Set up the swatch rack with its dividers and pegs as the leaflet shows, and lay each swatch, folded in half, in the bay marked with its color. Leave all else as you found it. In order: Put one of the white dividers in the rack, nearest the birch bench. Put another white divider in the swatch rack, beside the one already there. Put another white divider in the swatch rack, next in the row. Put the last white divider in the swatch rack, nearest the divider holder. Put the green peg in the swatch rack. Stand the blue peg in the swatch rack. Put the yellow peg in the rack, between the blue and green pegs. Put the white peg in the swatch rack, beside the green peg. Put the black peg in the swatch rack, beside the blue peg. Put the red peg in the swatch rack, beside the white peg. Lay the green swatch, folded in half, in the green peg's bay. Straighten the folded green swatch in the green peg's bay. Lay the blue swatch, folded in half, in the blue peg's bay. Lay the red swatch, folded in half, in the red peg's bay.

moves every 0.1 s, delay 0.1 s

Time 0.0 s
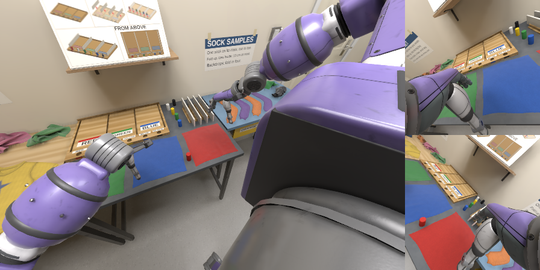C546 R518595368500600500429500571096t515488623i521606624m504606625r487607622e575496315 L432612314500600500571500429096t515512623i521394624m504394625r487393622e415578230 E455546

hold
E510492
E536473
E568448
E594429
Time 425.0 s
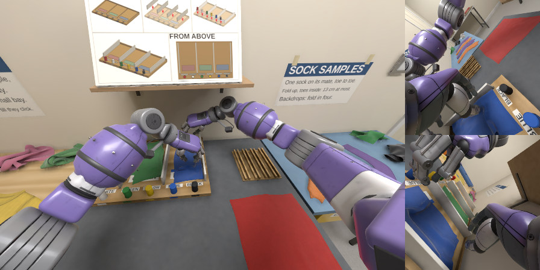C536 R486592382466587536406472478022t515528625i523565625m506566625r490540566e570559315 L488593342497596527400500491022t515472625i523435626m506435625r490460566e431565267 E472536

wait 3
B497498500
B493493500
B488487500
B484482500
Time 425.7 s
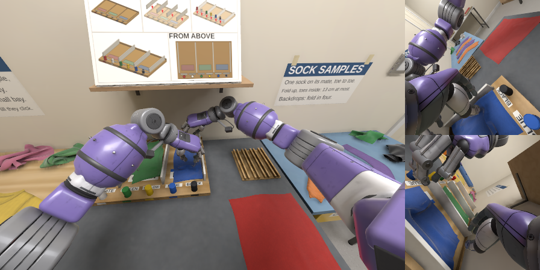C536 R486592381466587536406472478022t515528625i523565625m506566625r490540566e571559315 L489593341498596527400500491022t515472625i523435626m506435625r490460566e433565267 E472536

B480479500
B476475500
R500500500 B473471499
B470468499
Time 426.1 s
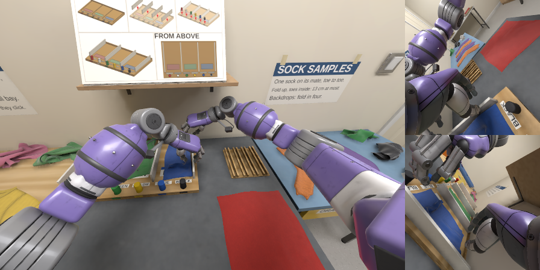C536 R489593381466587536407472478022t515528625i523565625m506566625r490540566e574561314 L492594340498596527400500491022t515472625i523435626m506435625r490460566e436566266 E472536

B468465500
B467464500
L500500500 B466464500
B466465500
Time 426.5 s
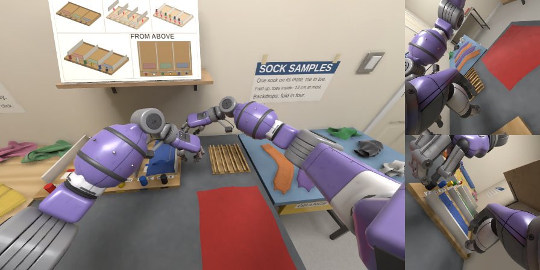C536 R484591381465587536407472478022t515528625i523565625m506566625r490540566e568558315 L487592341497596527400500490022t515472625i523435626m506435625r490460566e431564266 E472536

B466464500
B468465499
B470467499
B472470500
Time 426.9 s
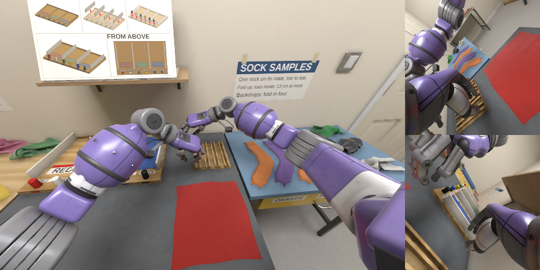C536 R489591381465587536407472478022t515528625i523565625m506566625r490540566e573559315 L492592341497596527400500491022t515472625i523435626m506435625r490460566e435564267 E472536

B476474500
B479477500
B483482500
B487487500
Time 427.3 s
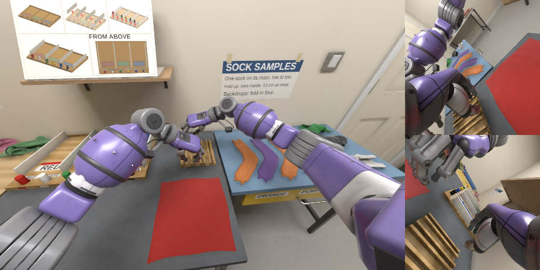C536 R490594376465587536407472478022t515528625i523565625m506566625r490540566e573562310 L492595336497596527400500491022t515472625i523435626m506435625r490460566e436567261 E472536

B492492500
B496496500
hold
hold
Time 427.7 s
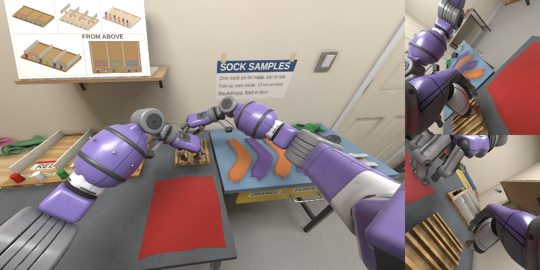C537 R483595378465587535407472477022t515528625i523565625m506566625r490540566e568563313 L486596338497596527401500489022t515472625i523435626m506435625r490460566e431568263 E472536

hold
hold
hold
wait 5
R499502487497501498500t500497500i500504500m500503500 L499502485498500500500t500504500i500496500m500496500
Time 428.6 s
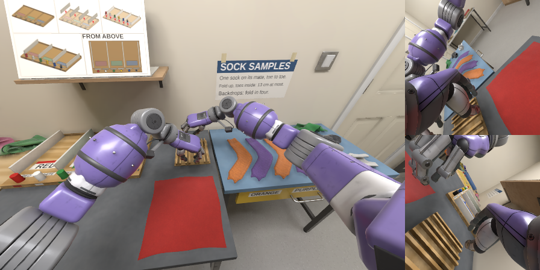C537 R483595378465587535407472477022t515528625i523565625m506566625r490540566e568563313 L486596338497596527401500489022t515472625i523435626m506435625r490460566e431568263 E472536

R497504474495501495500 L499503471496500500500
R497504470494501494500t500497500 L498504465496500499500m500497500
R497504470493501495500 L498505465495500499500
R497505470493501495500 L498505466495500500500
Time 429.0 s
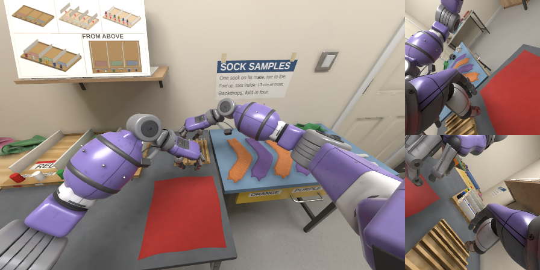C537 R482596369471591530405476480028t515525625i523569625m506568625r490540566e572562312 L486597328498597524401500489029t515475625i523432626m506431625r490460566e426572258 E472536

R497504471493502494500 L499504466495500500500
R497504471493502494500 L499504466495499499500
R496504471494501495500 L498505467495500499500
R496508472493500494500 L498508469494500499500
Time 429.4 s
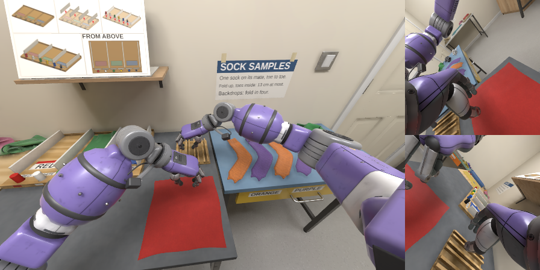C537 R482598356479595522403482485029t515525625i523569625m506569625r490540566e575560311 L485599312498599517401500488029t515475625i523431626m506431625r490460566e420578251 E472536

R497511474493500494500e499498501 L498511471494500499500
R496513475493501494500e498499501 L498512472494500499500
R496513475493501494500e497501501 L498512472494500499500
R496513474492500494500 L498512472494500499500
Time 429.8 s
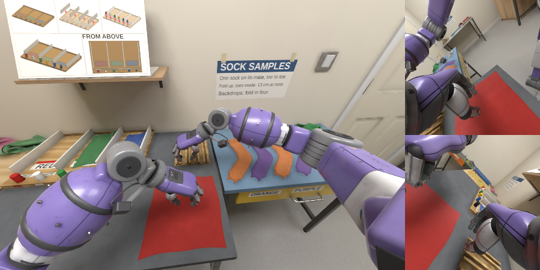C537 R480603344488599512401490487029t515525625i523569625m506569625r490540566e576560311 L485603299500600509401501488029t515475625i523431626m506431625r490460566e416582244 E472536

R496513476493500494500 L498512474495500499500
R497516482495500496500 L499515481496501499500
R499519490497500498500 L499519489
R500520494497500498500 L499520493498500500500
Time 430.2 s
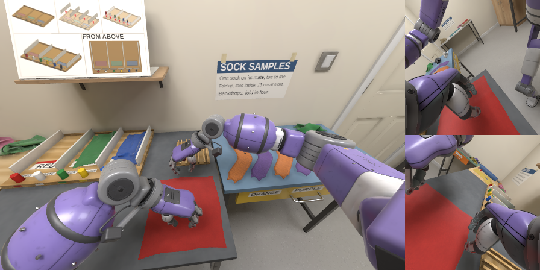C537 R479609334496600503401497488029t515525625i523569625m506569625r490540566e574562311 L484609288501600502401501489029t515475625i523431626m506431625r490460566e413586236 E472536

R499519494498500498500 L500519494
R499511496499500499500 L500512497
L500504499
hold
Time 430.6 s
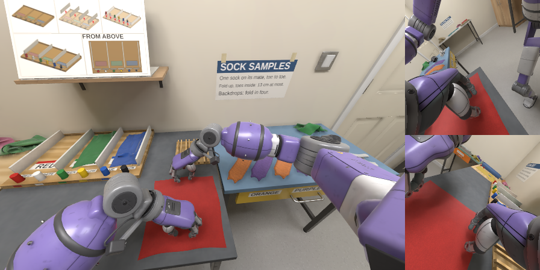C537 R479617331499600500401499488029t515525625i523569625m506569625r490540566e572565311 L484617285501600500401501489029t515475625i523431626m506431625r490460566e413589232 E472536

hold
hold
R500507500 L500507500
R500514501 L499514500
R500515501 L499514499
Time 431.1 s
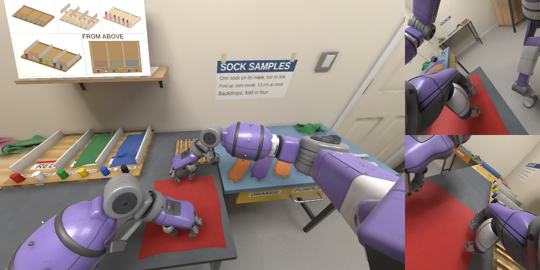C537 R479618331499600500401499488029t515525625i523569625m506569625r490540566e572565311 L484618286501600500401501489029t515475625i523431626m506431625r490460566e413589232 E472536

R500511500 L500511500
R500506499 L500506500
hold
hold
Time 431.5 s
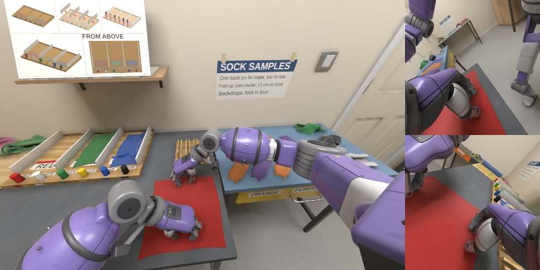C537 R479623331499600500401499488029t515525625i523569625m506569625r490540566e572567310 L484623285501600500401501489029t515475625i523431626m506431625r490460566e414591230 E472536

hold
hold
hold
R499499501
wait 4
R500501499 L500501500
R500502500
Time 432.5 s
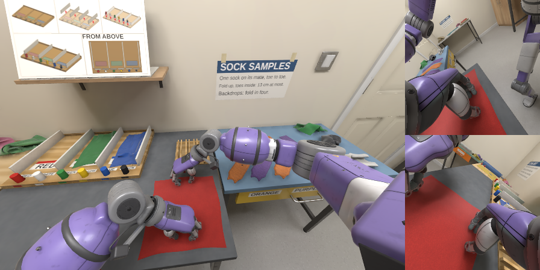C537 R479622331499600500401499488029t515525625i523569625m506569625r490540566e571567310 L484623285501600500401501489029t515475625i523431626m506431625r490460566e414591230 E472536

R500503500 L500502500
hold
R500502500 L500502500
hold
hold
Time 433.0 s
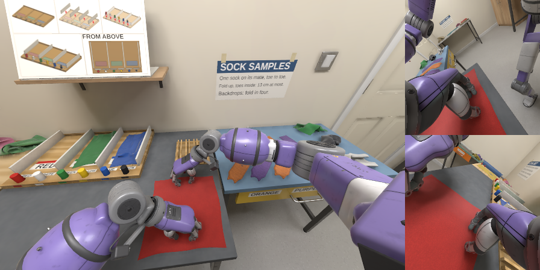C537 R479623331499600500401499488029t515525625i523569625m506569625r490540566e571568310 L484623285501600500401501489029t515476625i523431626m506431625r490460566e414591230 E472536

Rt501506500i500496500m500495500 L500502500499500500500t500493500i500506500m500505500
L500501500
Rt500506500m500495500 Li500506500m500505500
Rt500502499i500496500m500495500 Lt501498500i500507500m500505500
Rm500495500 Lt501499499i500506500m500505500
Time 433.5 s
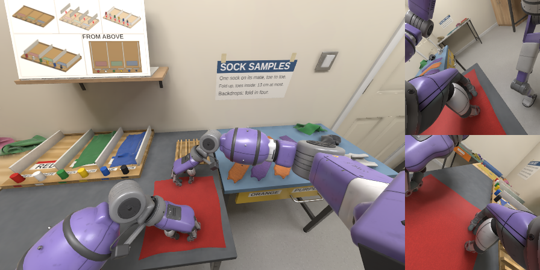C537 R479623332499600500401499488024t515526625i523565625m506564625r490540566e571568310 L484623285501600500401501489021t514473625i524437626m506436625r490460566e414591230 E472536

Ri500496500m500495500 Li500507499m500506499
Ri500496500m500495500 Li500508499m500506500
Rt500501500i500496500m500495500 Lm500505500
Ri500496500m500495500 Li500506500m500505500
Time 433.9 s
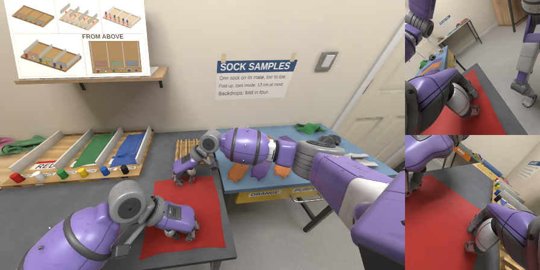C537 R479623331499600500401499488019t515525624i523561625m506558625r490540566e571568310 L484623285501600500401501489014t515472624i524443626m506443625r490460566e414591230 E472536

R500501500i500496500m500495500 Li500507499m500505500
Ri500496500m500495500 Li499507499m500505500
R500502500i500496500m500495500 Li499506498m500505500
Ri500495500m500494499 Lt500496500i499502499m500502499
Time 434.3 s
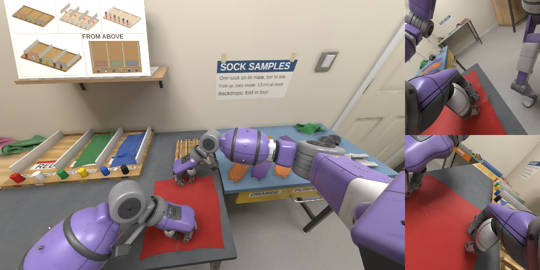C537 R479623331499600500401499488014t515525625i523556625m506552626r490540566e571568310 L484623285501600500401501489008t515472624i524450626m507448626r490460566e414591230 E472536

Ri500495500 Lt501488498i499503499m499505497r500500498
Ri500495500 Lt501481495i499504498m499508495r500500497
Ri500495499 Lt502480494i498505498m499508496
Rt501510499i499497499m500498499r500500499 Li498507497m499506498r500500497
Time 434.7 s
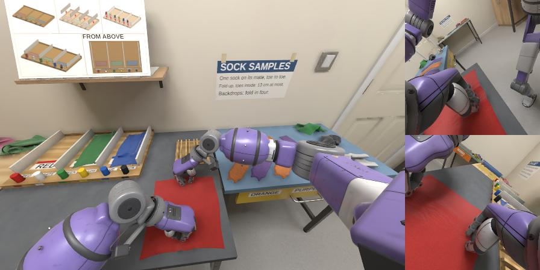C537 R479623331499600500401499488008t515526624i524551626m506547625r490540566e571568310 L484623285501600500401501489000t515464623i523455624m506454623r490459564e414591230 E472536

Rt502517496i498495497m500495497r500500497 L500501500r500500497
Rt502522494i498494497m499492496 Lt502486495m499505498
Rt502518494i499494497r500500497 L500501501i497506497m500505497r500500497
Ri499495498r500500497
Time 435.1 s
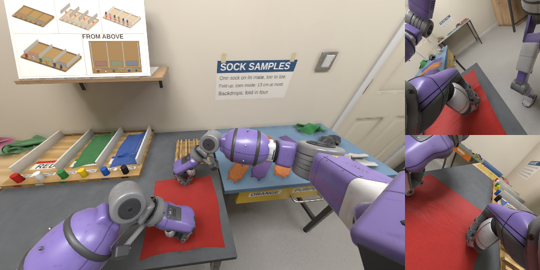C537 R479624331499600500401499488000t516536623i522546623m506543623r490540564e571568310 L484623285501600500401501489000t515462623i524456624m505456623r490459561e414591230 E472536

R500501500t501512496i498494498 Lr500499497
R500502500r500500497 Lm500505498
R500500500t501512496r500500497 L500500500t502485495r500499498
Lr500499498
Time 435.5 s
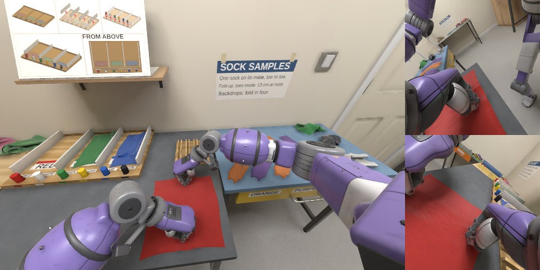C537 R479624331499600500401499488000t515538622i523545624m504542623r490540561e571568310 L484623285501600500401501489000t515462623i523456623m506457623r490459558e414591230 E472536

Rt501513496i498493497r500501498
Rr500501498 Lr500499499
hold
Rt501513495r500501499
R500498500 L500498501t501489496i499501500m499501499r500500501
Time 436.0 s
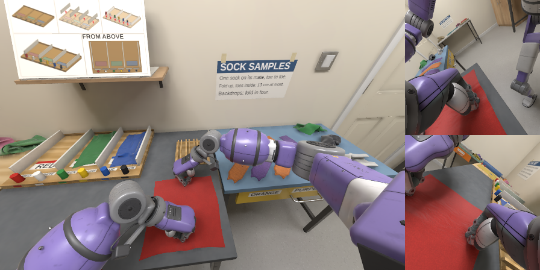C537 R479624331499600500401499488000t515539623i524545624m504542623r490541557e571568310 L484623285501600500401501489000t515463623i523456623m506457623r490457556e414591230 E472536

R500494500r500501499 L500495501t500504500i502486503m501485503r500502505
R500492500r500501499 L500493500t499521501i502469503m501467503r500502508
R500492500 L500494500t499526502i501469502m501469503r500500507
R500493500 L500495500t500520500i499477499m499482499r500501506
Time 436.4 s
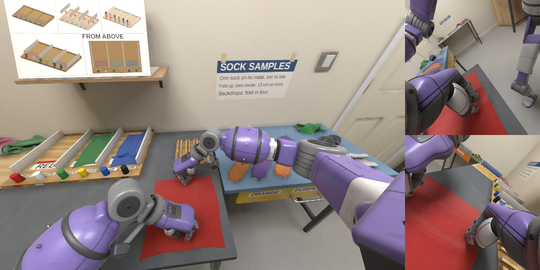C537 R479621331499600500401499488000t515539623i524545624m504542623r490543556e572567310 L484621285501600500401501489022t515473624i525437628m507435626r490459562e414591231 E472536

R500493500i497494497m501498497 L500495500t500509500i499487498m499489499
R500495500i497497498m501500498 L500496500
Ri497496498
Rt501508497i498497498m500500499r499501499
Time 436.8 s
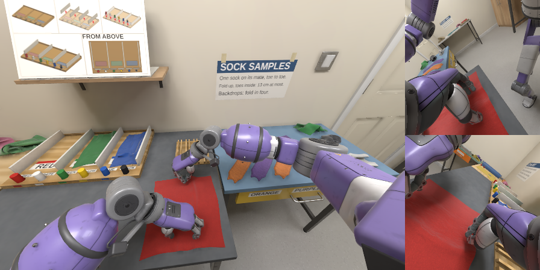C537 R479618331499600500401499488000t516540623i524547624m506544623r490543556e572566310 L484619285501600500401501489053t515488625i524419625m506420625r490460566e414590231 E472536

Rt500499500i500500499m500503501r500501498
Rt499497501i500501500m500504502r500500501
Rr500499503
Rr500498504
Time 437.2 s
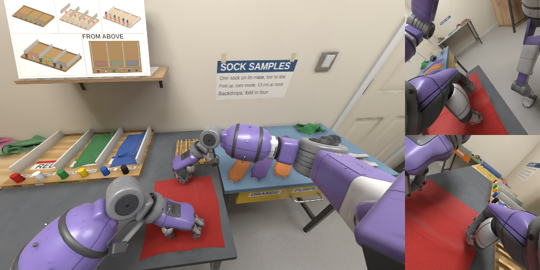C537 R479618331499600500401499488000t516538623i524549625m506547624r490543555e572566310 L484619285501600500401501489054t515488625i524419625m506419626r490460566e414590232 E472536

Rt500504499i499497499m500499499r500499504
Rt501510497i498494498m500495498r500499502
Rt501506498i499499500m500500499r500500502 L500501500
R498501499500501501500t500491501i502513502m500513502r500499503 L500502500501500501500
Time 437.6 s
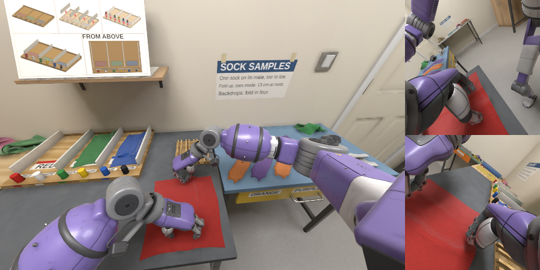C537 R479619331499600500401499488000t515539623i523548625m506547624r490542559e572566310 L484619285501600500401501489054t515488625i524419625m506419626r490460566e414590232 E472536

R498502498t500477502i503526502m501526503r500499505
R499503499500500501500t500473501i502531501m500527501r500499505 L500501500
R500503500t500481500i499517499m500519499r500499504
Ri498510499m500511499
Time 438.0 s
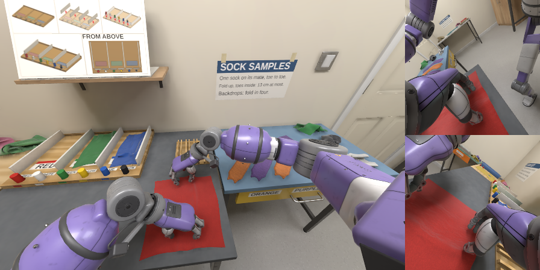C537 R478619331498600500401498489042t515517625i525576627m507573626r490540565e572567310 L484620285500600501401500489054t515488625i524419625m506419626r490460566e414590231 E472536

Ri499504499r500500501
Rm500503500
hold
R500502500 L500502500
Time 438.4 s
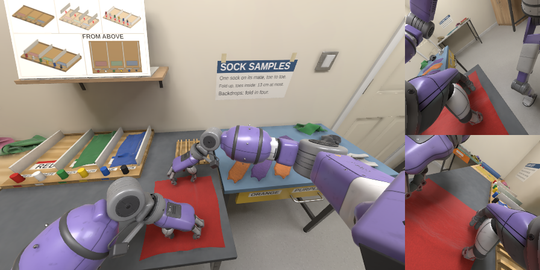C537 R478620331497600500401497489054t515512624i524581625m507581625r490540566e572567310 L484620285500600500401500489054t515488625i524419625m506419626r490460566e414590231 E472536

R500505500 L500504500500500501500
R500506500 L500505500
R500506500 L500505500
R499505499 L500504500499500500500
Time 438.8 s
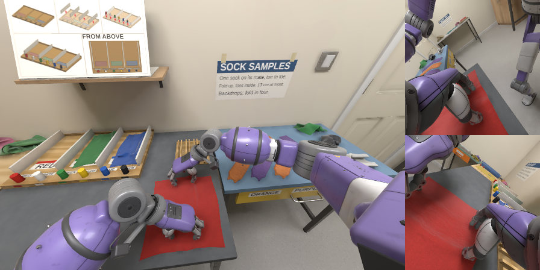C537 R479622331497600500401497489054t515512624i524582625m506582625r490540566e572567310 L484622285499600500401499489054t515488625i524419625m506419625r490460566e414590231 E472536

hold
R500501500
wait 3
L500501500
R500501500
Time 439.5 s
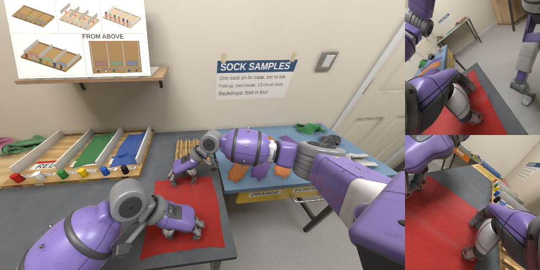C537 R478623331497600500401497489054t515512624i524582625m506582625r490540566e572568310 L484623285499600500401499489054t515488625i524419625m506419626r490460566e414591231 E472536

R500502500 L500502500
R500502500
R500502500 L500502500
R500502500
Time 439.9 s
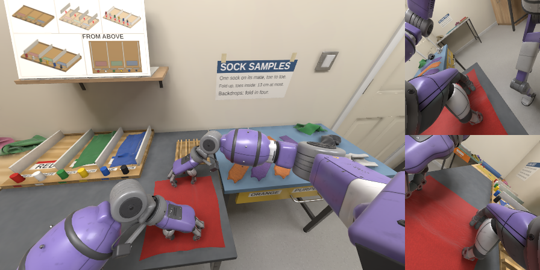C537 R478623331497600500401497489054t515512624i524582625m506582625r490540566e572568309 L484623286500600500401500489054t515488625i524419625m506419625r490460566e414591231 E472536

R500503500
hold
Rt499501501
Li499500500m500499500
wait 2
R500503500500499499500
R500502500500499498500
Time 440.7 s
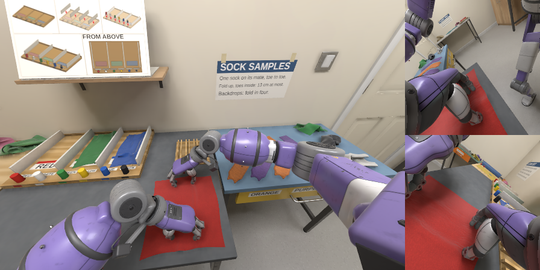C537 R478623331498600500401498489054t515512625i524582625m506582625r490540566e571568310 L484623286500600500401500489054t515488625i524419625m506419625r490460566e414591231 E472536

L500502500
hold
L500501500t501500499i500499500
Rt500501499
Lm500498501
L500502500
Lt500500501
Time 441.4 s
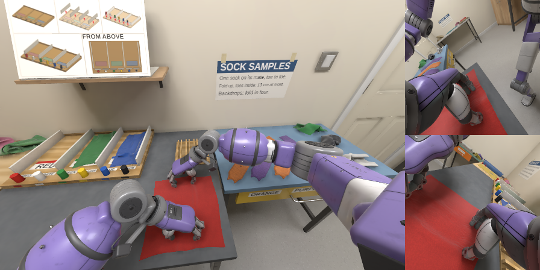C537 R478623331500600500401500488054t515512624i524582625m506581625r490540566e571568310 L484623286500600500401500489054t515488624i524419625m506419625r490460566e414591231 E472536

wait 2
Li500499501
R500502500
R500503500i500499500 L500502500500500500500
Rt499500501m500500501 Li500499500
Lm500498500
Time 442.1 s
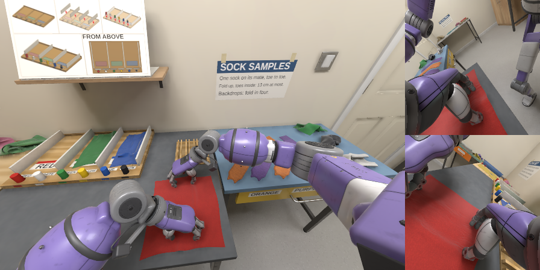C537 R478623331499600500401499488054t515512624i524581625m506581625r490540566e571568310 L484623286500600500401500489054t515488625i524419626m506419626r490460566e414591231 E472536

hold
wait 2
Ri500501500 Lt500497500i500503500m500503500
R501503501 Lt500495500i500505500m500505500
Lm500505500
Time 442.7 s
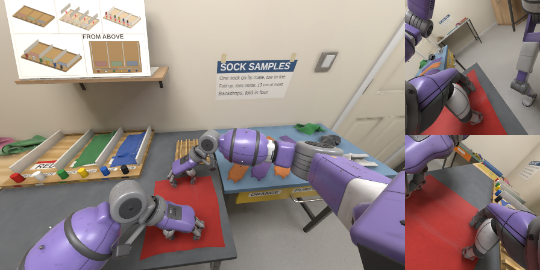C537 R478623331500600500401500488054t515512625i524581625m506581626r490540566e571568310 L484623286500600500401500489053t515487625i524420626m506419625r490460566e414591231 E472536

R501502500t499500499 Lt500496500i500505500m500505500
Lt500496500i500506500m500505500
Lt500496500m500505500
Rt500499500 Lt500495500i500502500m500505500
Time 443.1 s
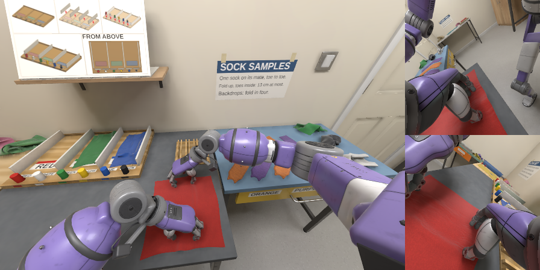C537 R478623331499600500401499488054t514513624i524582625m506582626r490540566e571568310 L484623286500600500401500489045t515484625i524421626m506426625r490460566e414591231 E472536

R500503501t501500500 Lt500495499i500501499m500505500
Rm500500499 Lt500494499m500505500
L499502500t500494500m500505500
Rm499501500 Li500501500m500505500
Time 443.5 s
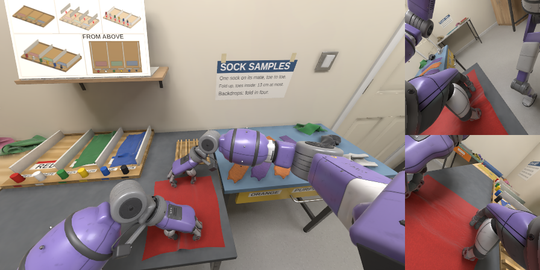C537 R478623331499600500401499488054t515512624i524582625m507581625r490540566e571568310 L484623286500600500401500489037t515478624i524421625m506431626r490460566e414591231 E472536

Lt500496500m500506500
Rt500500501i500499500 Lt500494499i500499500m500501499
hold
Lt500496500
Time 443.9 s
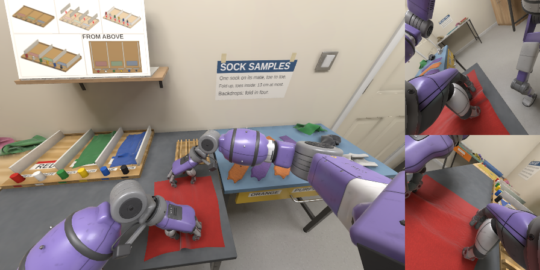C537 R478623331499600500401499488054t515512624i524582625m506582625r490540566e570568310 L484623286500600500401500489032t515474624i524421625m506433625r490460566e414591231 E472536

L499502500
Rm501500501 Lt500496500
R501502500 Lt500495500
hold
hold
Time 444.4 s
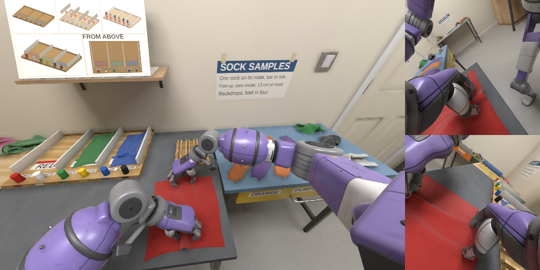C537 R478623331500600500401500488054t515513625i524581625m506582626r490540566e571568310 L484623286500600500401500489030t515472625i524420625m506432625r490460566e414591231 E472536

R500503500 Lt500497499i500501500
Rt500499499 L501502500t500490497i499505500m500504499r500500498
Lt501483495i499508499m500507498r500500497
Lt502481494i499510499m500508498r500500497
Rm500500499 Lm500506498r500500497
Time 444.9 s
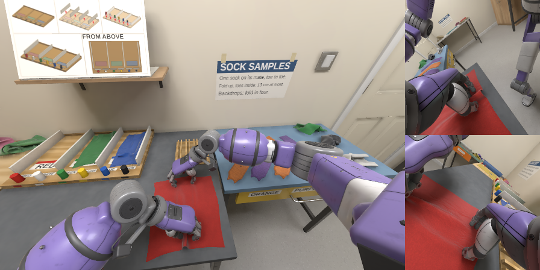C537 R478623331499600500401499488054t515512624i524581625m506581626r490540566e571568310 L484623285500600500401500489014t516459622i523424625m506437624r490460564e414591231 E472536

Li500507499m500504499r500500497
Lt500497499i500506499m500503499r500500497
Rt500500501m500500501 L499502500m500503499r500500497
Lt500497499i500505499m500504499r500499497
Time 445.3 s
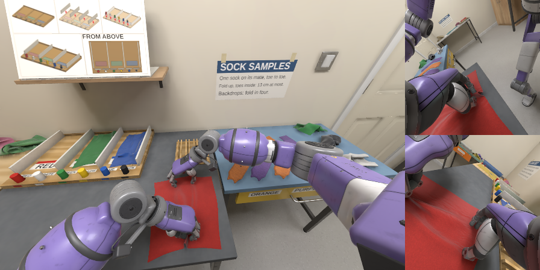C537 R478623331499600500401499488054t515512624i524581625m506581625r490540566e571568310 L484623285500600500401500489001t517452619i523430624m506441623r490460560e414591231 E472536

L499502500t500496499
Lr500499498
Li499504500m499504499r500499498
Lt500495499i499505500m499505499
Lr500499499
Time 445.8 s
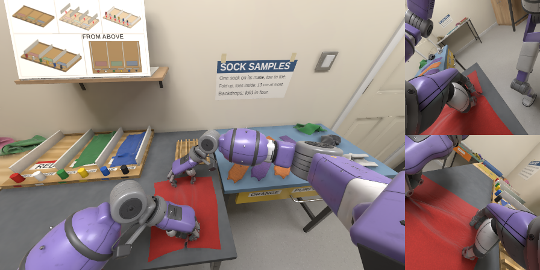C537 R478623331500600500401500488054t515512625i524581625m506581625r490540566e570568310 L484623285500600500401500489000t517452620i523431624m506441623r490458557e414591231 E472536

Lt500495498m500505498r499498499
Lt500494498i500506499m500506498
Lm500507498
hold
Rt500500499 Lt500493497i499506499m500507497
hold
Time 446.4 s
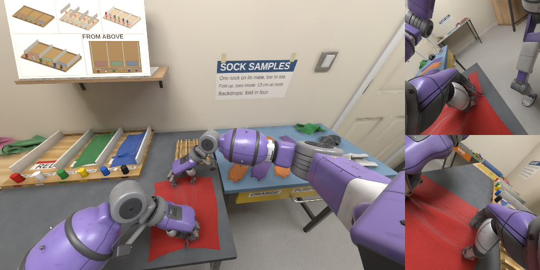C537 R478623331500600500401500488054t515512625i524581625m506581625r490540566e570568310 L484623286500600500401500489000t517451621i523434624m506442624r489456555e414591231 E472536

Rm500500499 Lt500492497m500508497
R501503500 L500500500500500500500
L499498500i500504499
L498496500t500492496
Rt499500501m500500501 L498491501500500501500t500491496i500504499m499509496
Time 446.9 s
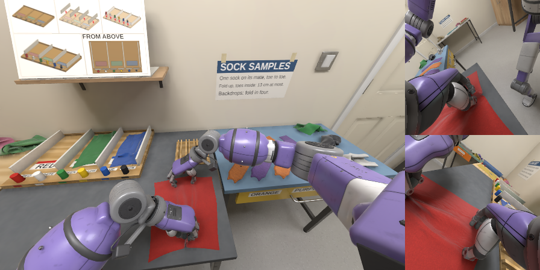C537 R478623331499600500401499488054t515512624i524581625m506581624r490540566e571568310 L484623285500600500401500489000t517451621i523437624m506442625r489456555e414591231 E472536

L498487501
L498484501
L497485501
L498488501
